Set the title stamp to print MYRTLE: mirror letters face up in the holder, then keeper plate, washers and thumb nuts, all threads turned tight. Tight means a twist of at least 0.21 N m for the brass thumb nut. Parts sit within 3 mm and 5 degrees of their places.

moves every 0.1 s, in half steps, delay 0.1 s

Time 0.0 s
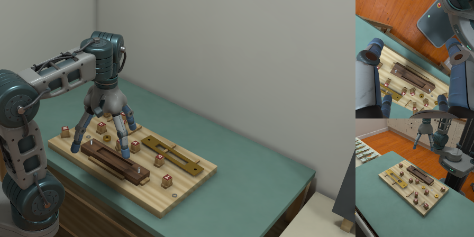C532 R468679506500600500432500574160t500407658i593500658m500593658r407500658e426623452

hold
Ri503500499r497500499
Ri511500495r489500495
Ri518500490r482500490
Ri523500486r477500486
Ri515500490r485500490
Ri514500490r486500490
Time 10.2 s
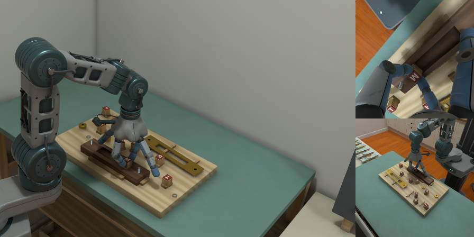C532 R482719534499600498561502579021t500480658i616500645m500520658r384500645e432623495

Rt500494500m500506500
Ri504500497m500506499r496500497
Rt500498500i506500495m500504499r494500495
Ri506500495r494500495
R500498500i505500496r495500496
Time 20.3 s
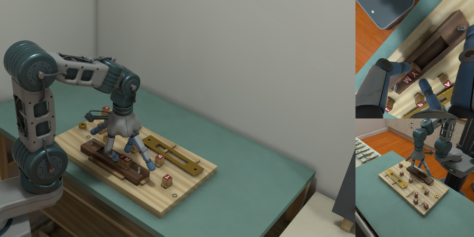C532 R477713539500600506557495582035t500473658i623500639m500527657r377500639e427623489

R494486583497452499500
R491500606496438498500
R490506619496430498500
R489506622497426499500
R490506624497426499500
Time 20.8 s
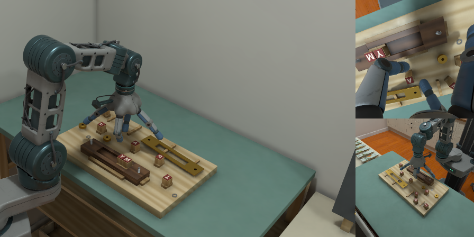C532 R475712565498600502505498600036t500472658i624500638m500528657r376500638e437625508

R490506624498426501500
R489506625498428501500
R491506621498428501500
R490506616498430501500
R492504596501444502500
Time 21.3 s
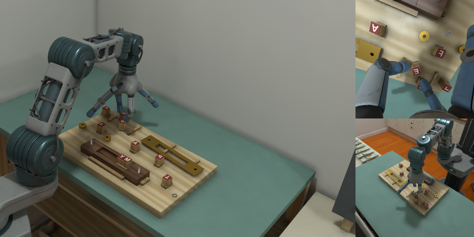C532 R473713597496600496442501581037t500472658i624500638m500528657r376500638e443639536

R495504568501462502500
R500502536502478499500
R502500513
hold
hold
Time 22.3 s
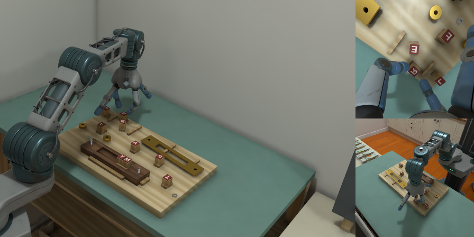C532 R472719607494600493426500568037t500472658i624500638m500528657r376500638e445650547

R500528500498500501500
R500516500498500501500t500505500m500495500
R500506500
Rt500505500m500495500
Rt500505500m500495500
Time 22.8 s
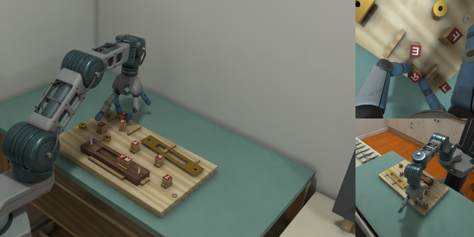C532 R472723607493599492426500568027t500477658i624500638m500523657r376500638e446652548

Rt500505500m500495500
Rt500506500m500495500
Rt500506500m500498500
Rt500502498i499500501m500496498r501500501
Rt500501498i497500503r503500503
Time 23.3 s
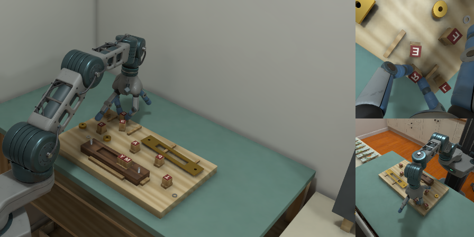C532 R473723607493599492426500568020t500482658i623500638m500521658r377500638e446652548

Ri496500504r504500504
Ri495500505m500497498r505500505
hold
Ri499500500r501500500
hold
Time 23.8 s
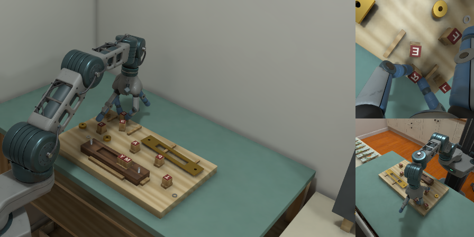C532 R472723607493599492426500568020t500481657i618500643m500520657r382500643e446652548

R500494500
R500482500
R500462493502504499500
R498442479502512499500
R501440454503528498500
R500454423505546497500
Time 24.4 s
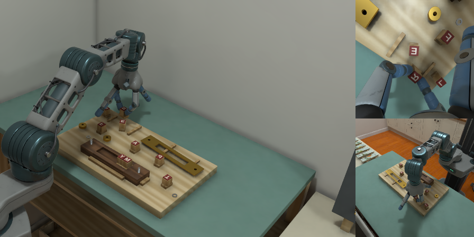C532 R472714605493600494431500572020t500481657i619500643m500520657r381500643e444644543

R503474395507562496500
R501488382509570496500
R500498380508574497500
R501500377507576500500
R501500377509574503500
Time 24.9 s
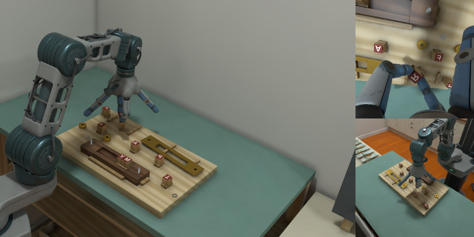C532 R473709577497600505484494599020t500481657i619500642m500520657r381500643e435626512

R498500377511572505500
R499500381511572505500
R500500387510568508500
R501500406508556509500
R500500435504538507500
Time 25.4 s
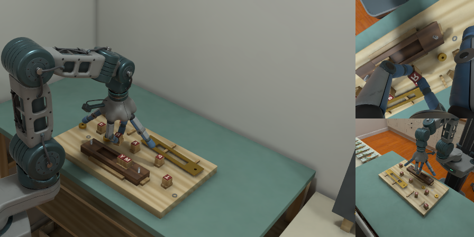C532 R473709547501598518547484587020t500481657i619500642m500520657r381500642e421623488

R499500465502522503500
hold
R502500496
hold
R500500500
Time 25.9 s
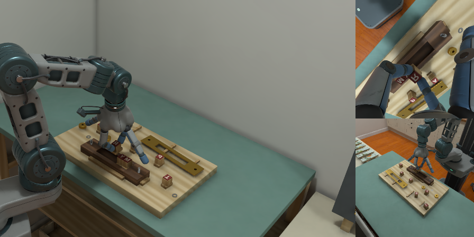C532 R473709540501598520559483579020t500481657i619500642m500520657r381500642e418623485

R498502501
R500516500
R500530500499498498500
R499532498
R497526499501500497500
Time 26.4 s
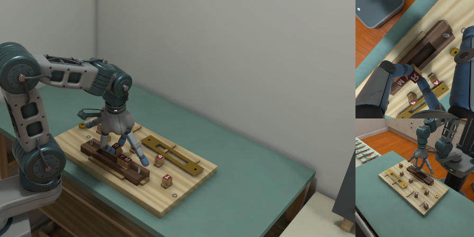C532 R473714540502598519559484579020t500481657i619500642m500520657r381500642e419623486

R500518500
R500510500
R499506498
R498502497497500502500
R499502498492500505500
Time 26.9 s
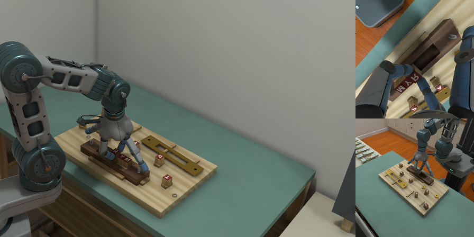C532 R472717540502598519559483579020t500481657i619500642m500520657r381500642e420623487

R504504502488500508500
R506508506487500509500
R505508504489500509500
R505506504491500508500
R506506501492500505500
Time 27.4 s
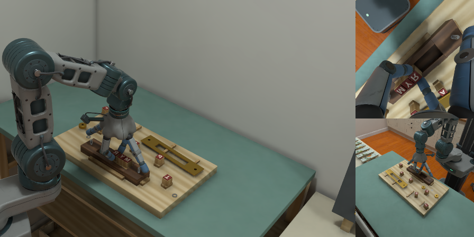C532 R473719540495599509559495580020t500481657i619500642m500520657r381500642e427623493

hold
R502502499
hold
hold
hold
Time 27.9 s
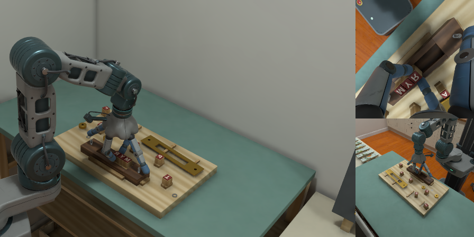C532 R474719540493600506559499580020t500481657i619500642m500520657r381500642e429623495

Rt500501500m500498500
Rt500500501m500501500
Rt500498500m500502500
Rt500495500m500504500
hold
Rt500496500
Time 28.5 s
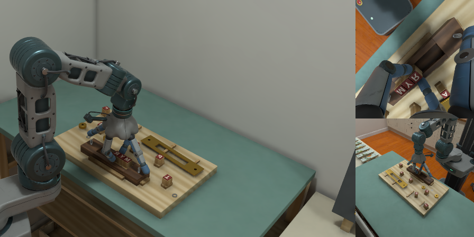C532 R474719540493600506559499580026t500478658i619500642m500523657r381500642e429623494

Ri503500498r497500498
Ri504500497m500501500r496500497
R500494500500502500500
R503482501500506500500i503500497r497500497
R509468496498520501500t500497500m500503500
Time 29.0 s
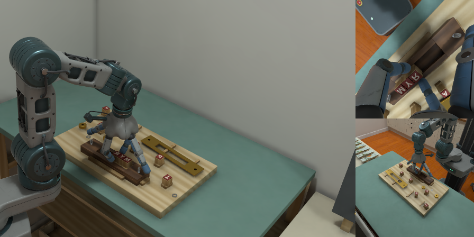C532 R474718540493600507561499579031t500475658i623500639m500525658r377500639e428623494

R521462491497544502500
R532468486493570504500
R540484481492592505500
R546496479491606504500
R550502477492610503500
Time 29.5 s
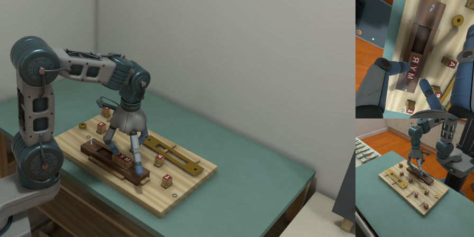C532 R483712536494600505597505523037t500472658i624500638m500528658r376500638e429623497

R548504478492610503500
R550504477491612501500
R548504478493612500500
R548504478493610500500
R548502478494610499500
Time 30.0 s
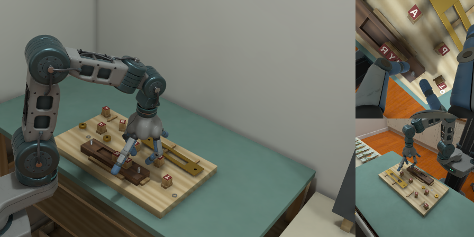C532 R495713530496600503570505429037t500472658i624500638m500528658r376500638e435624502

R548504478494610499500
R548504478494610499500
R550504477494610499500
R548504478496608498500
R545502480498602497500
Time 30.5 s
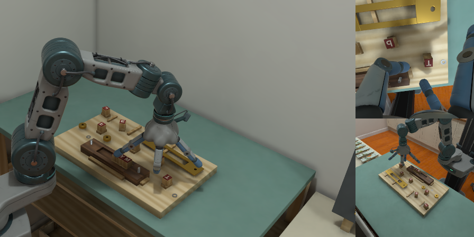C532 R508714524498600501476500403037t500472658i624500638m500528658r376500638e443627505

R537502483498586497500
R526502488499560498500
R513502494499534498500
hold
hold
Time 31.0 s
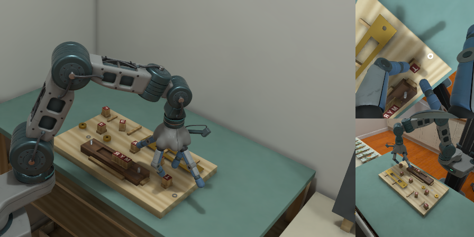C532 R514714521500600500433500425037t500472658i624500638m500528658r376500638e447628505

R500500500
hold
R500502500
R500514500
R500528500
R501538502500502500500
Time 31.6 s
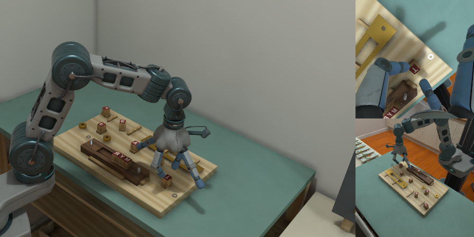C532 R514717521500600500434500425037t500472658i624500638m500528658r376500638e448629505

R500538500
R500528500
R500516500t500505500m500495500
hold
Rt500505500m500495500
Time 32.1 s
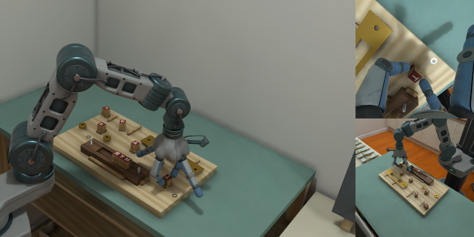C532 R514723521500600500433500426030t500476658i624500638m500525658r376500638e450630506

Rt500505500m500495500
Rt500505500m500495500
Rt500505500m500495500
Rt500505500m500497500
Rt500502499i499500500m500496498r501500500
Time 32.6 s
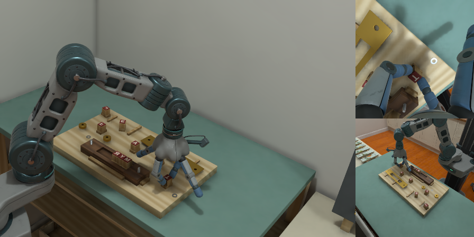C532 R514723521500600500433500426020t500481658i624500638m500520658r376500638e450630506

Ri498500502r502500502
Ri496500503r504500503
Ri495500505r505500505
hold
Ri496500503r504500503
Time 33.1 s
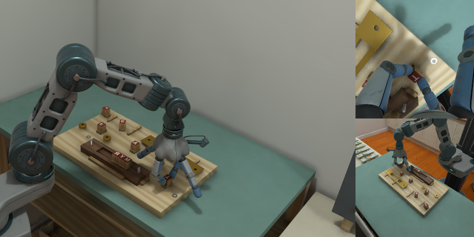C532 R514723521500600500433500426020t500481658i619500643m500520658r381500643e450630506

Ri499500501r501500500
R500494500500498500500
R498482501500494500500i499500501r501500501
R491460504502480499500i501500499
R478438510502456499500
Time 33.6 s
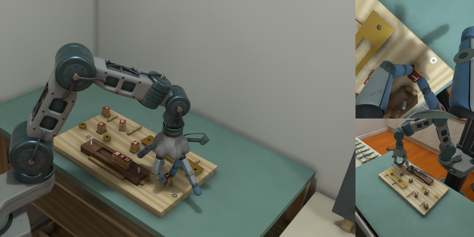C532 R514719522500600500438501421020t500481658i617500644m500520658r383500644e448629506

R463432517501430497500
R450442523502406496500i499500501
R445462526502394496500
R444484525502390496500
R445496526501390494500i501500499
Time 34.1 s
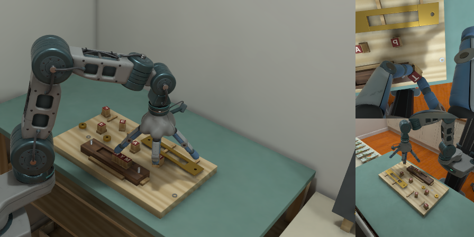C532 R501707527503600504517503402020t500481658i617500644m500520658r384500645e433624503

R444500525500390493500
R443500526499390491500e457494475
R443500526499390491500
R445500526499390491500
R445500526498390489500
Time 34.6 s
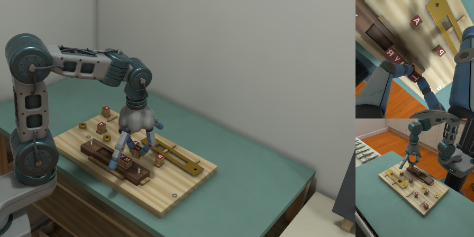C532 R487707534506599508593497463020t500481658i619500643m500520658r384500645e421622497

R445500526497390488500
R444500525495390489500
R444500525494392487500
R447500525496398486500
R458504520497416488500
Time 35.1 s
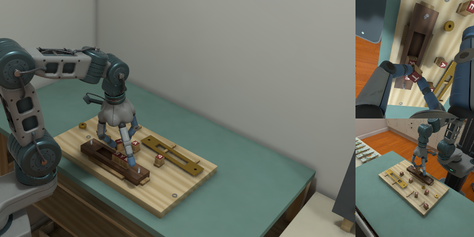C532 R472707541510599511581485557020t500481658i619500643m500520658r384500645e413624489

R470514513497442492500
R484516508498468497500
hold
hold
hold
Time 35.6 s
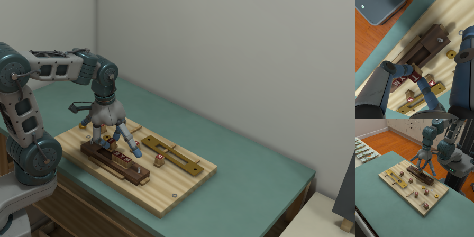C532 R468709544510599513560484578020t500481658i619500643m500520658r384500645e412624487

R500516500500498500500
R498532501
R498534501
R497526499
R499518498
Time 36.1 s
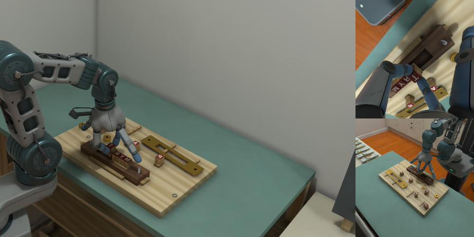C532 R468716544510599513560484579020t500481658i619500643m500520658r384500645e414624489

R500510500
R499504498
R498502497497500502500
R499504498492500505500
R502506503488500508500
